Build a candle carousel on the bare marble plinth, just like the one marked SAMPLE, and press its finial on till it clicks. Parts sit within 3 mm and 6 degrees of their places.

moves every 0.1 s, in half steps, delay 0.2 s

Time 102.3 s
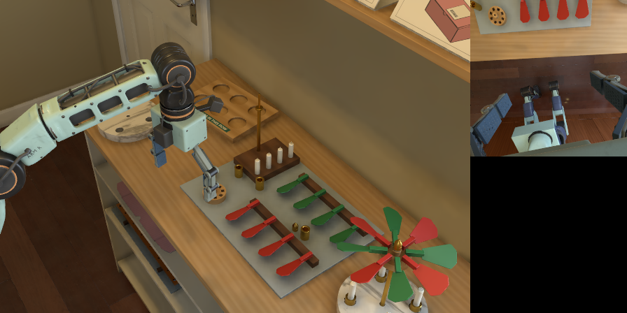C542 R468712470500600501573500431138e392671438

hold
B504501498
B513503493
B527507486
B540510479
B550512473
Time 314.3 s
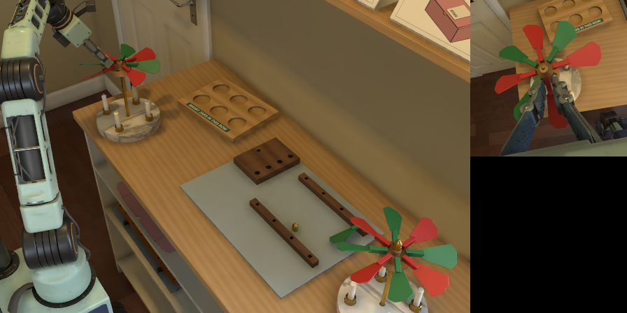C542 R399727613539586532561501421015e384672503

R510482493
R529482481
R553486466
R573490452499502501500
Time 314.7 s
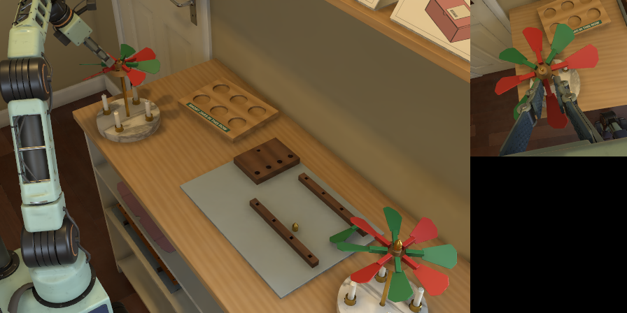C542 R401725611539586532561501421022e387670501

R585492441
R586496439499500501500
R592498437499500501500
R593500438
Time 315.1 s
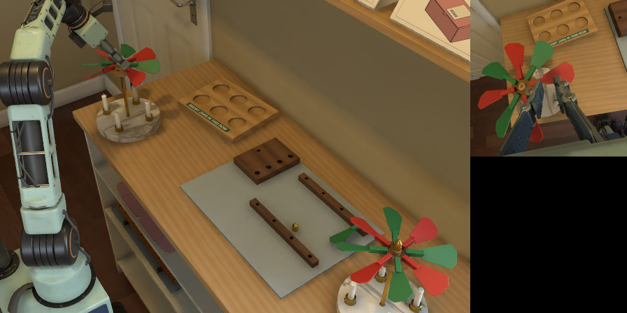C542 R417723601539587531561501420022e392665489

R592500440499502501500
R587500441
R589502439499502501500
R589506439
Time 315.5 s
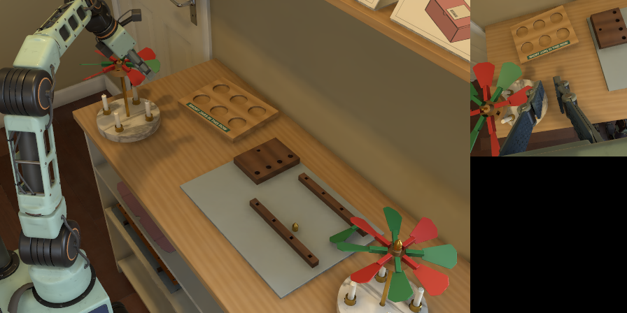C542 R439723586538587531560502420022e394663478

R589508439497500500500
R587508441496500501500
R589510439
R589514439499502501500
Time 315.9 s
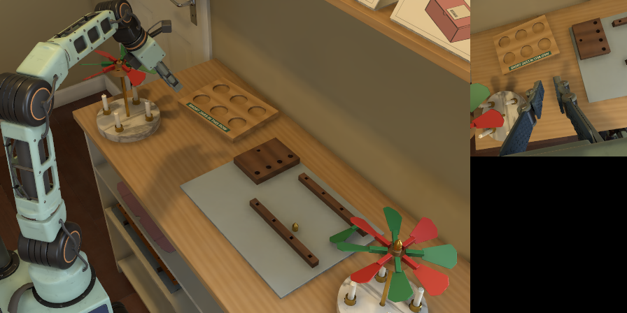C542 R459724573537588529560501420022e396662473

R587516441
R589520439499502501500
R590522438
R586524442
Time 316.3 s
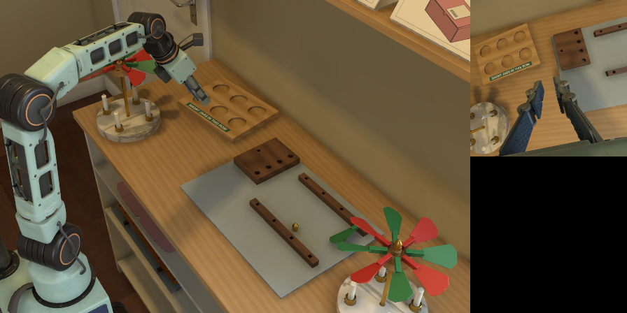C542 R476727561537588529559501420022e398662471

R586526442497502500500
R586530442
R586534442
R586536442500502500500
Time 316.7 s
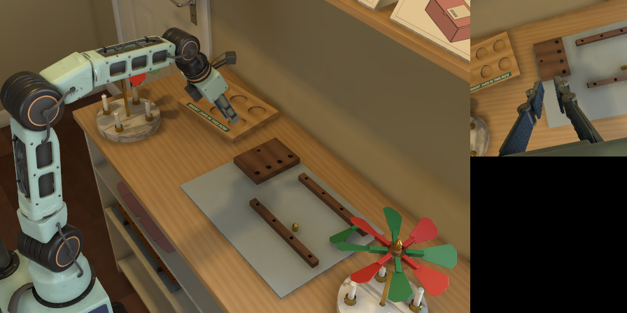C542 R495733549536589527559501419022e403663475

R585536444499502501500
R583534445
R583536442
R583536442
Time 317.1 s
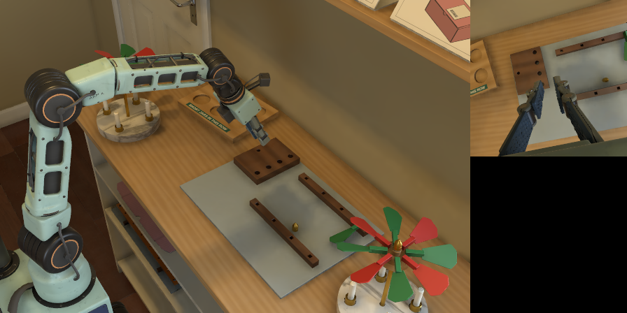C542 R514740537535590526558501419022e413666480

R585538444500502500500e560526522
R583538445499502501500
R584538446
R583538445499500499500
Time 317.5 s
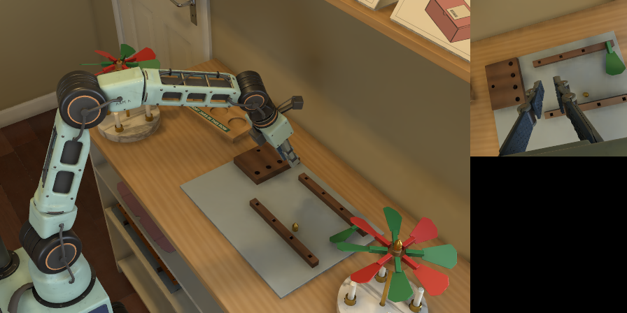C542 R535750523535590526557501418022e427671484

R585538444499500499500
R582540446
R583542445499502499500
R579546449
